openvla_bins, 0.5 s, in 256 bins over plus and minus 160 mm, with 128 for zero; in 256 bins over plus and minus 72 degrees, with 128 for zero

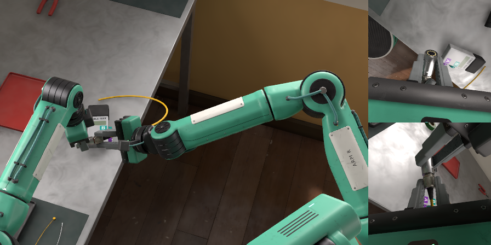R -214 43 1439, -85 0 53, -16 -95 -26, 19. L -260 50 1427, 6 54 84, -30 -79 53, 22. Camera 1345, 4 -57 -82

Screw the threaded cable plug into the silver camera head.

127 126 128 85 138 119 22 128 128 128 128 128 128 0
